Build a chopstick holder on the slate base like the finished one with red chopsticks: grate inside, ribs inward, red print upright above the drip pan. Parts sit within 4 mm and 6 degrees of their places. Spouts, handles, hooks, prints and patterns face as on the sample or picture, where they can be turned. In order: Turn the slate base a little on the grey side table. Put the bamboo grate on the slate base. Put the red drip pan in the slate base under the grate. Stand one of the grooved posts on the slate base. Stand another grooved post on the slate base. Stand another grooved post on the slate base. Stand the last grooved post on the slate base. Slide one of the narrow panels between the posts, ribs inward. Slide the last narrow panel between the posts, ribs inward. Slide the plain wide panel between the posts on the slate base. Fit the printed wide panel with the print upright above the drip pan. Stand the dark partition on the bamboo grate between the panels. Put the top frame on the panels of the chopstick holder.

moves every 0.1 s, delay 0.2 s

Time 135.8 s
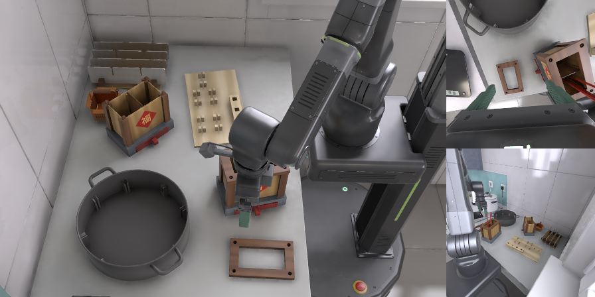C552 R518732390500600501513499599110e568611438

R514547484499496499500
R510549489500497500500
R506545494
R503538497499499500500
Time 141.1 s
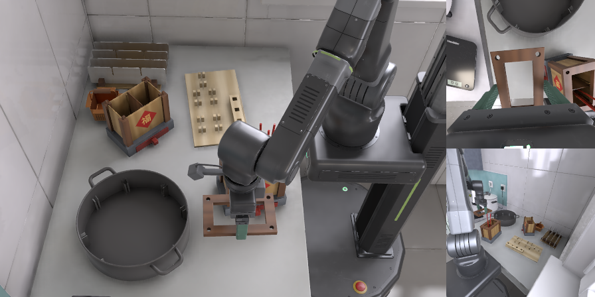C552 R510731384501600500493500600094e563614433

R471500545501490500500
R470500545501490500500
R470499545500491501500
R471499545500491501500
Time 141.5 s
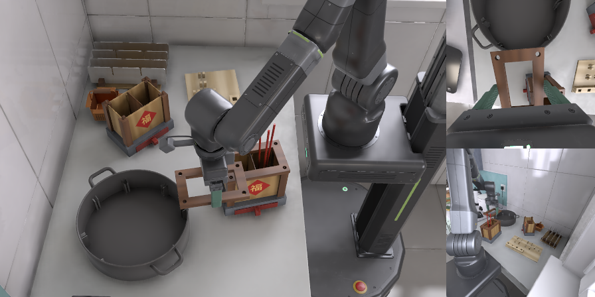C552 R496730403501600500479500598094e557613439

R471500545501490500500
R471500545501490500500
R471499544500491501500
R472499544500491501500
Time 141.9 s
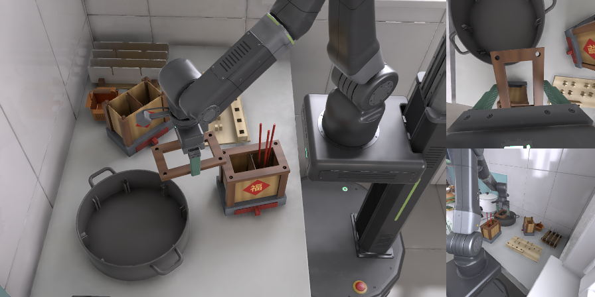C552 R482730423501600500464500593094e550614446

R471499544501491500500
R470499545501491500500
R471500545500490500500
R472499544500490501500
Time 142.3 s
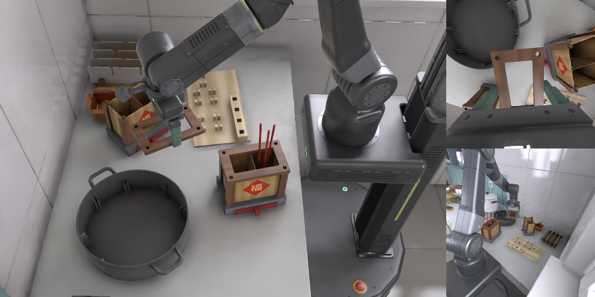C552 R468730442500600500451500587094e542616452

R472499544500491501500
R472500543501491500500
R475504538501492500500
R480508531500493501500
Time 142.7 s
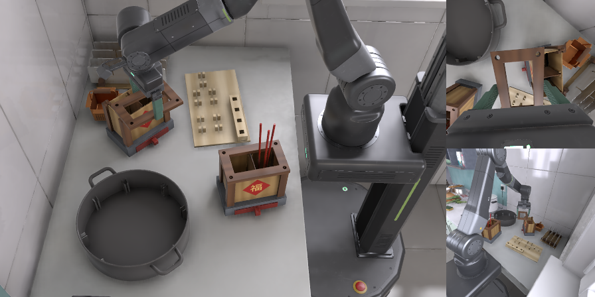C552 R455730462500600500439500579094e532621459

R489511518500496501500
R497511506
R500507500
hold
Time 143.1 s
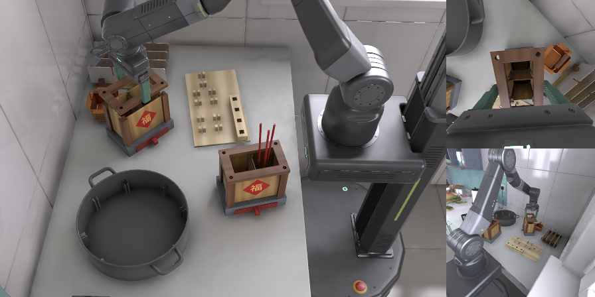C552 R445734475500600500431500572094e523626464

hold
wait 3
R502500499
hold
hold
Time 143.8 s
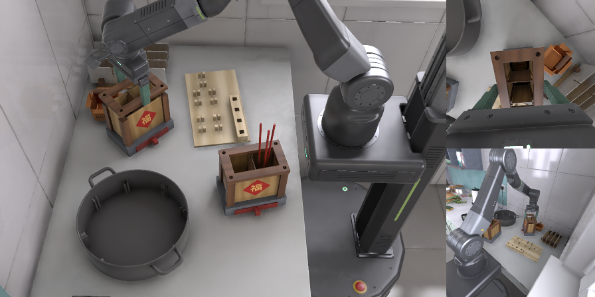C552 R445736475500600500431500573094e522627464

hold
R501501500
R501503500
R501504500
R501504500
